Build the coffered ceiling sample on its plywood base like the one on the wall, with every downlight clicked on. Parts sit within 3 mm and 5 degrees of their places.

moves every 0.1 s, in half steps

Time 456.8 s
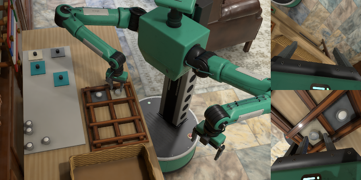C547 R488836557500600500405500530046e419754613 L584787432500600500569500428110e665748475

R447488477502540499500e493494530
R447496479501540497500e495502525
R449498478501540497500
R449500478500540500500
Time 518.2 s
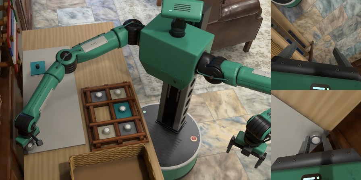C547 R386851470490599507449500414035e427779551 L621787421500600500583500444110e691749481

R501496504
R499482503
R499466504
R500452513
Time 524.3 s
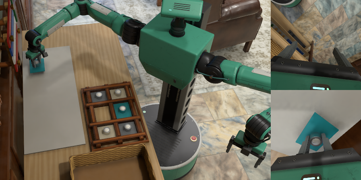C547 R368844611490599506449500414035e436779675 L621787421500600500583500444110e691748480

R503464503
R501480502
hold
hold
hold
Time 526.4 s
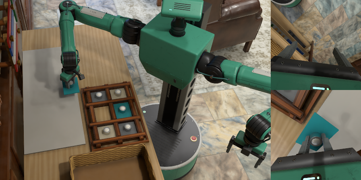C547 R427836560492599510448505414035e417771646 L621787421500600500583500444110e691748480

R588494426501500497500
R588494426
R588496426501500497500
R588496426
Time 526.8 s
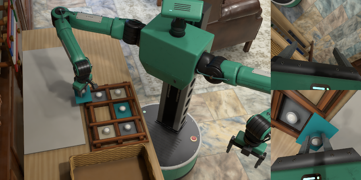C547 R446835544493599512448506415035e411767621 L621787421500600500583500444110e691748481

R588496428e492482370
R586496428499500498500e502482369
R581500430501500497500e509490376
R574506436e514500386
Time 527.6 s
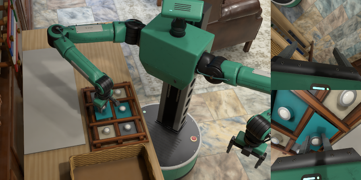C547 R472838522494599513448508415035e413765582 L621787421500600500583500444110e691748481

hold
hold
hold
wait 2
R497498503
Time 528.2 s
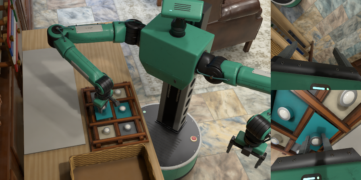C547 R472839522494599513448508415035e413765582 L621787421500600500583500444110e691748481

hold
hold
hold
R499506504500502500500
R499514504
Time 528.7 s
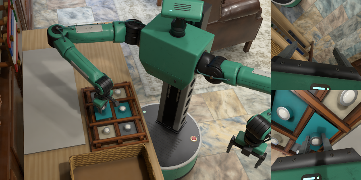C547 R472839523494599513448508415035e413765582 L621787421500600500583500444110e691748481

R499516504
R499514503497500499500
R498510501
R497506499
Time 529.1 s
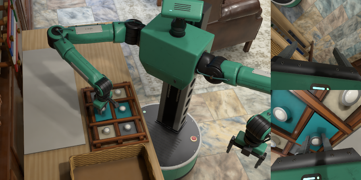C547 R472842523495599512448508415035e413767583 L621787421500600500583500444110e691748481

R497506499497500503500
R498510501494500506500
R499516504492500509500
R499520504490500507500
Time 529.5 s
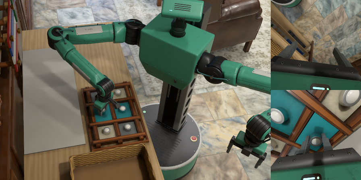C547 R472845522490599508448502415035e413768582 L621787421500600500583500444110e691748481

R501520504493500504500
R501516504
R501510502
R501506502
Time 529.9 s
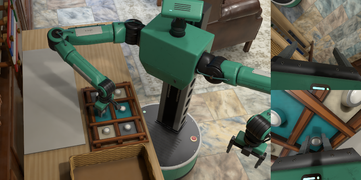C547 R472848523489599506447499415035e413770582 L621787421500600500583500444110e691748481

hold
R499504503
hold
hold
R499504503498500501512
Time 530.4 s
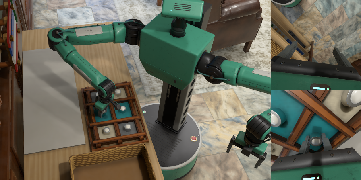C547 R472848523489599506447500415037e413770582 L621787421500600500583500444110e691748481

hold
R501502502
hold
R501494502
R501480502
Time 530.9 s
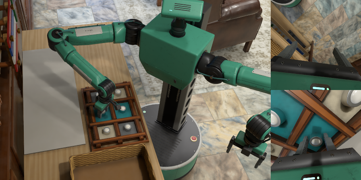C547 R472848523489599506447499415047e413770582 L621787421500600500583500444110e691748481

R499456503499500498513
R499432504e500460513
R488420510
R474416517497500499500
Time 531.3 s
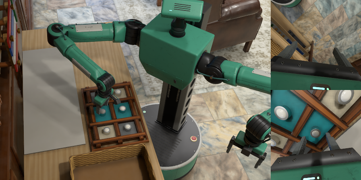C547 R471836523490599506447499415060e413763585 L621787421500600500583500444110e691748481

R452422526496500495500
R433436534496500493500
R420450540498500492500
R415458542498500492500
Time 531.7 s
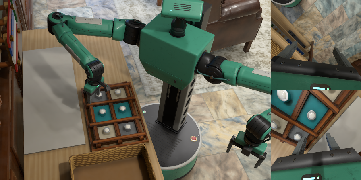C547 R458822529494600503448499415060e410760605 L621787421500600500583500444110e691748481

R418464541496500493500e504504599
R424468539496500493500e509502587
R439474532
R455482525499500496500
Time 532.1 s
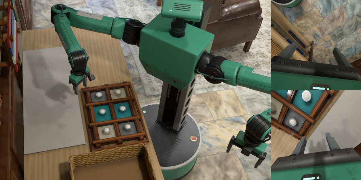C547 R442816536499600501448500415060e411762624 L621787421500600500583500444110e691748481

R473488515
hold
hold
hold
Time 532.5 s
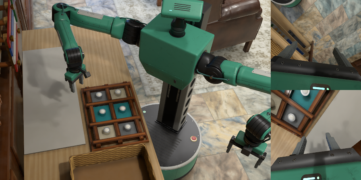C547 R439814538500600500448500415060e412762627 L621787421500600500583500444110e691748481

R501498502
hold
hold
hold
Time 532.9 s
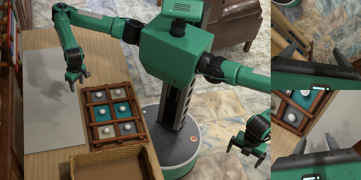C547 R439814538500600500448500415060e412762627 L621787421500600500583500444110e691748481

hold
hold
hold
hold
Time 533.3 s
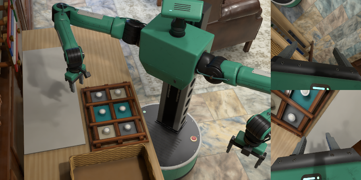C547 R439814538500600500448500415060e412762627 L621787421500600500583500444110e691748481

done
